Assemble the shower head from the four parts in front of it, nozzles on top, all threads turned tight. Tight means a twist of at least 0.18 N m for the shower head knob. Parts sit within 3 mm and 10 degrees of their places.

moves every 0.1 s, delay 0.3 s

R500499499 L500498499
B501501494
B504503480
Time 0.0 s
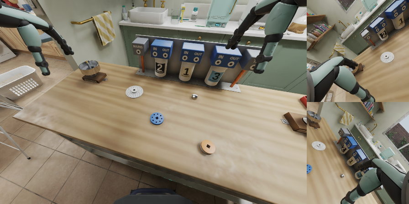C550 R545523302500600500499500600081t513490603i518589604m503590605e612508261 L439531312500600500501500400081t513510603i518411604m503410605e380519257

B508505463
B511506449
B512507441
B512507440
L501498497 B511506447
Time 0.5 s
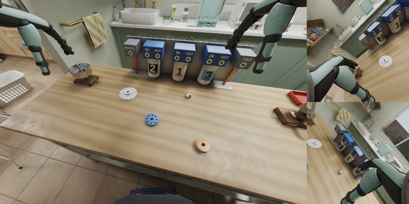C550 R545523303500600500499500600081t513490603i518589604m503590605e612508262 L439531312500600500500500400081t513510603i518411604m503410605e380520258

B508505461
B504503479
hold
hold
hold
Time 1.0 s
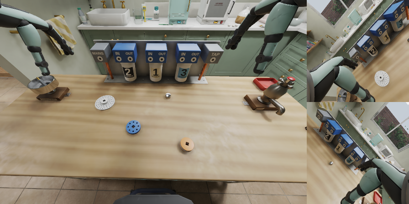C550 R545523302500600499499501600081t513490603i518589604m503590605e612508260 L439531312500600500501500400081t513510603i518411604m503410605e379519257

hold
L501499500m500501500
L506501497500503500500t500494501i500506501m500506500
L513503494500507500500t500489501i500511501m500512500
L521505491500511500500t500490503i500507502m500505501
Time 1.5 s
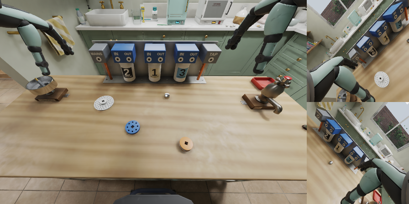C550 R545523302500600500499500600081t513490603i518589604m503590605e612508261 L439531312500600500500500400081t513510603i518411604m503411605e380519257

L528508488500515500500t500498500i500501500m500501500
L537512485500516500500t500497500i500503500m500503500
L543515484500516500500t500491500i500506500
L545517483500515499500t500502499i500499499m500501499
L545518482500515499500t500501500i500499500m500501500
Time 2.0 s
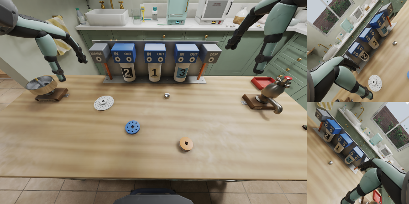C550 R545523302500600500500500600081t513490603i518589604m503590605e612508261 L452536307499600500479500402069t513501605i518420606m503418606e382521263

L544518483500516499500t500488500i500508500m500506500e524513530
L544519483500516499500t500500499i500501499m500502500e528515531
L544520483500516500500t500494500i500504500m500503500e530517531
L543521483500516500500t500507499i500496500m500498500
L542522483500516499500
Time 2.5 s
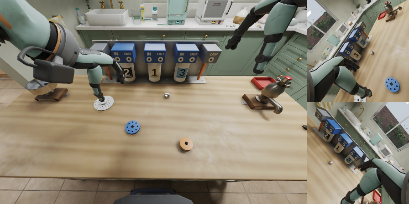C550 R545523302500600500500500600081t513490603i518589604m503590605e612508261 L477547298500600500451500413054t513492605i518427606m504425605e394525278

L542523484500515499500
L541524484499515499500
L540525484500516499500e538531518
L539526485500516499500e538534514
L539528485500515500500e537537511
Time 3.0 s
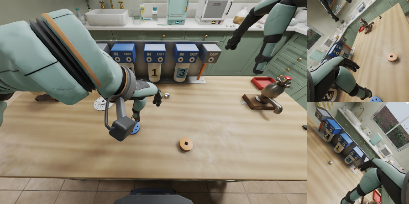C550 R545524302500600500500500600081t513490603i518589604m503590605e612508261 L500560290499600500428499431063t513499605i518423606m504423605e413535291

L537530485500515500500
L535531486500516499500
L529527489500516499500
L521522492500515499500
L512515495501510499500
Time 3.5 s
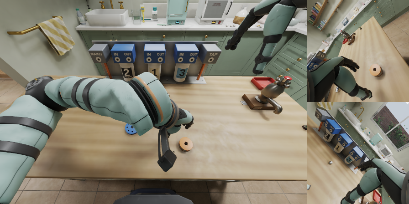C550 R545524302500600500500500600081t513490603i518589604m503590605e612508261 L521576282499600500410499456064t513499604i518423606m504423605e434553297

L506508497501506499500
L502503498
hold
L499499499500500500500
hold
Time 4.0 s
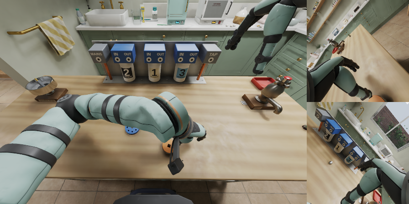C550 R545524302500600500500500600081t513490603i518589604m503590605e612508261 L528584280500600500404500471064t513499604i518423606m504423605e439562295

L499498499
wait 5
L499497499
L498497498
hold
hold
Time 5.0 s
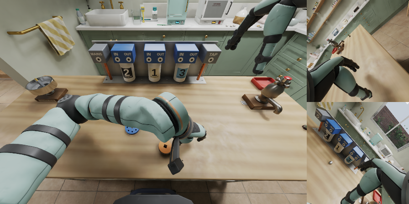C550 R545524302500600500500500600081t513490603i518589604m503590605e612508261 L528584280500600500404500472064t513499604i518423606m504423605e439562295

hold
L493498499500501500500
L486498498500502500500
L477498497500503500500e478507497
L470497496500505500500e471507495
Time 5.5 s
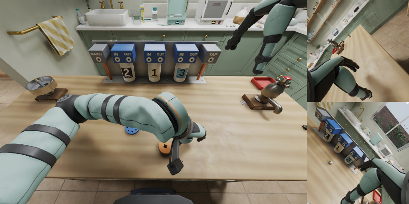C550 R545524302500600500500500600081t513490603i518589604m503590605e612508261 L527584279500600500404500472064t513499604i518423606m504423605e438562295

L468498495500505500500e468506494
L470499496500504500500e470505493
L479500497500503501500e478505494
L488501498500502501500e488504496
Le494503498
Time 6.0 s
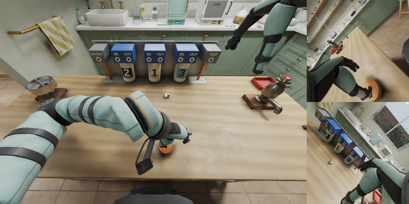C550 R545523302500600500499500600081t513490603i518589604m503590605e612508261 L512583278501600500402501479064t513499604i518423606m504423605e423565293

hold
hold
hold
hold
L500503498t500495500i500503500m500505500
L500507498
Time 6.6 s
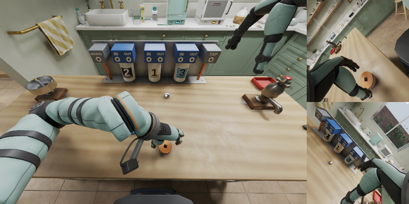C550 R545524302500600500500500600081t513490603i518589604m503590605e612508261 L509584278500600500402500481064t513499604i518423606m504423605e420566292

L500510498t500495500m500505500
L501511499500501499500t500495500i500503500m500505500
L500508499t500495500m500505500
L499504499500500500500t500495500i500503500m500505500
L499502499t500496500i500503500m500505500
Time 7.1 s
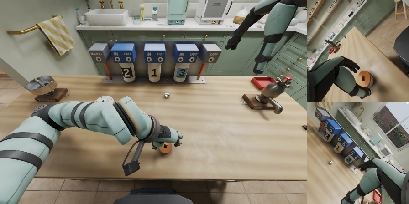C550 R545524302500600500500500600081t513490603i518589604m503590605e612508261 L510588277500600500402500482054t513494604i518426606m504428605e420570290

L500500499t500496500m500505500
Lt500496500i500503500m500505500
Lt500501500i500503500m500500499
Li500504500m500499500
Li500504500
Li500505500
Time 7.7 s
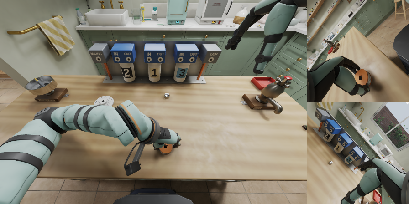C550 R545524302500600500500500600081t513490603i518589604m503590605e612508261 L510590277500600500402500482043t513489605i518431606m504435606e420571290

Li500506500
Lt500495499i500504499m500502499
Lt501484498i500509498m500505499
Lt502473495i500514497m500508498
Lt502472494i499517496m500508498
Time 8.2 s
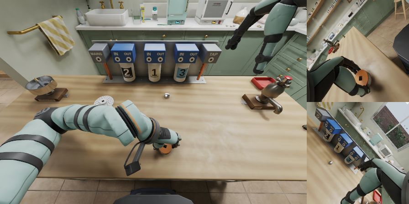C550 R545524302500600500500500600081t513490603i518589604m503590605e612508261 L510590277500600500402500482043t513491605i518436606m504434606e420571290

Lt502473493i499519495m500510498
Li499520495
hold
L499498499
L498492501500496500500
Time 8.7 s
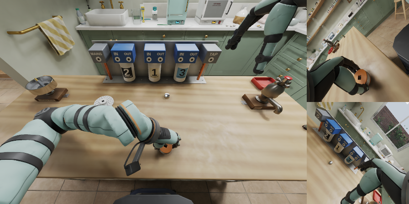C550 R545523302500600500500500600081t513490603i518589604m503590605e612508261 L510590277500600500402500482037t513486604i518437605m503437605e420571290

L496486503500492500500
L489480506500488500500
L481475511500485500500
L471473517500483500500
L463474521501483500500e464476489
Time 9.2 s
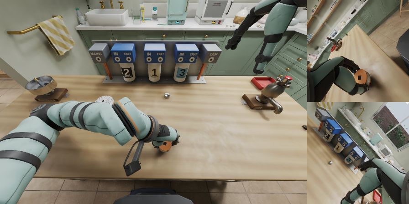C550 R545524302500600500500500600081t513490603i518589604m503590605e612508261 L508585279500600500404500471037t513486604i518437605m503437605e418565291

L458477522501483500500e460481483
L455479522500482501500e459482478
L454481522500482501500e460484474
L454483523500483500500e462485470
L453486523500483500500e463486467
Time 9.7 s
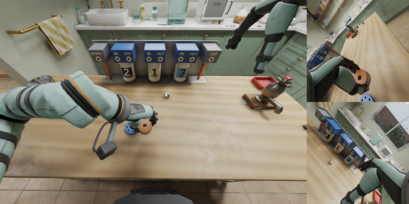C550 R545523302500600500499500600081t513490603i518589604m503590605e612508261 L488572290500600500419500442037t513486604i518437605m503437605e399551284

L453487523500483501500e469487468
L453488522500482501500e474489469
L452489522500482501500
L452489522500483501500
L452490522500483501500
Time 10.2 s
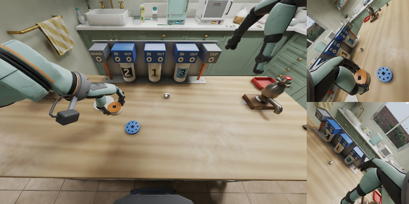C550 R545523302500600500499500600081t513490603i518589604m503590605e612508261 L462565303500600500442500418037t513486604i518437605m503437605e380544266

L452491521501482501500
L452492521501482500500
L451493522500483500500
L451494521500483501500
L451495521500482501500
